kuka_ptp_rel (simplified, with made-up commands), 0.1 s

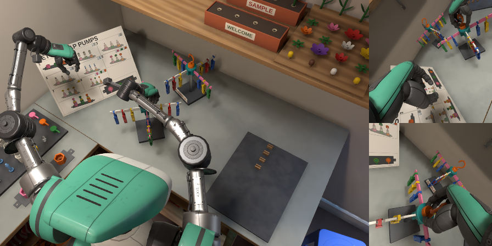R joints 116 -16 -93 53 69 -83 76, 586 185 204, 0 0 -100, 99 -11 0, 22, tips 14 28 124, 21 65 126, 4 64 125, -13 58 122, -27 60 110. L joints 124 60 -91 43 117 -91 -57, 576 499 291, 0 0 -100, -71 71 -1, 9, tips 15 -30 124, 15 -65 126, 7 -43 74, -10 -41 66, -22 -39 60. Torso joints 178. Base. Camera -103 -246 1181, 54 20 -82, 35 -94 0

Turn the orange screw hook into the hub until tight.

R: PTP_REL {A1 -0.12, A2 0.93, A3 0.16, A4 1.33, A5 -0.21, A6 1.07, A7 -1.24}
R: GRIP(8.5)
R: SET_thumb({thumb_x -1.0, thumb_y -6.1, thumb_z 1.0})
R: SET_index({index_x 0.1, index_y 4.5, index_z 1.0})
R: SET_middle({middle_x 0.0, middle_y 2.0, middle_z 0.5})
